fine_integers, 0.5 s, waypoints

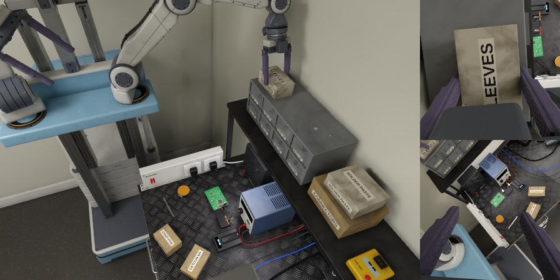R 543 37 785, 18 66 -73, 64 -65 -42, 80. L 502 670 568, 30 0 -95, 0 -100 0, 69. Camera 1185 166 1122, -64 24 -73, 35 94 0
54272,3662,78485,-23404,-7689,-5371,8000,50183,66953,56754,-31040,-49,-4739,6910

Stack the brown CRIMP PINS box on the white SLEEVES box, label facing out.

54268,3652,78483,-23403,-7689,-5371,8000,50201,66975,57769,-31033,-47,-4743,8000
